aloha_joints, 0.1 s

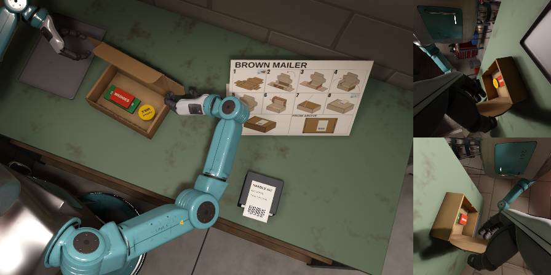R joints 61 35 -38 64 111 -87 -137, 571 -182 999, 50 59 -64, -73 68 5, 46, tips 15 16 124, 21 77 125, 4 77 125. L joints 53 24 -14 69 88 -100 -135, 567 180 997, 53 -56 -64, 75 66 4, 46, tips 15 -16 125, 21 -78 126, 4 -78 125. Torso joints 328. Base. Camera 178 -479 2173, 25 13 -96, 48 -87 0
[0.924, 0.417, -0.249, 1.211, 1.537, -1.739, -2.363, 0.48, 0.015, -0.016, 0.125, 0.021, -0.078, 0.126, 0.004, -0.078, 0.125, 1.061, 0.609, -0.670, 1.123, 1.946, -1.512, -2.393, 0.48, 0.015, 0.016, 0.124, 0.021, 0.077, 0.125, 0.004, 0.077, 0.125, 0.328, 0.000, 0.000, 0.000]

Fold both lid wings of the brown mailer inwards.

[1.011, 0.359, -0.286, 1.043, 1.502, -1.719, -2.430, 0.48, 0.015, -0.016, 0.125, 0.021, -0.078, 0.125, 0.004, -0.078, 0.125, 1.088, 0.565, -0.695, 1.094, 1.876, -1.466, -2.417, 0.48, 0.015, 0.016, 0.124, 0.021, 0.078, 0.125, 0.004, 0.077, 0.125, 0.328, 0.000, 0.000, 0.000]
